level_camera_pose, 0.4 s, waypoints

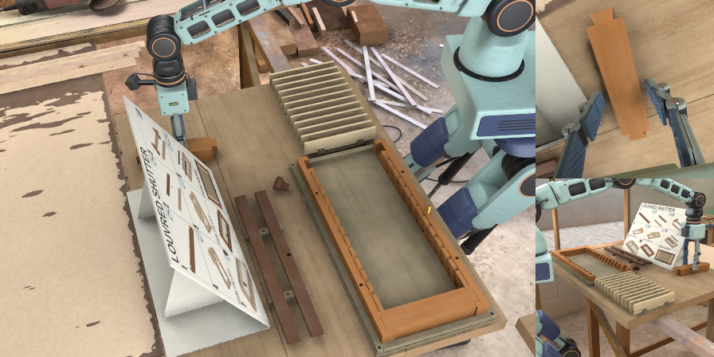R -220 1009 1066, 0 100 0, -16 0 99, 62. Camera 1056, -2 73 69, 100 2 0
R445752516500600500484500599062

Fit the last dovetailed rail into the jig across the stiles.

R445755516500600500484500599062
